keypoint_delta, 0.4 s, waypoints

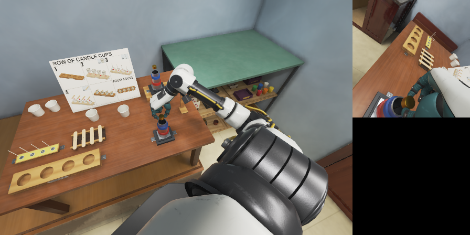R -69 547 435, 1 100 0, -96 1 -29, 9, tips 15 29 124, 16 64 125, 6 43 73, -10 40 66, -21 39 59. Base. Head -45 52. Camera 721, 0 79 62, 100 0 0

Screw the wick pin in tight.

R501499499490501483510500517t503531488i505471487m500500495r500500496l501500497 B500500500
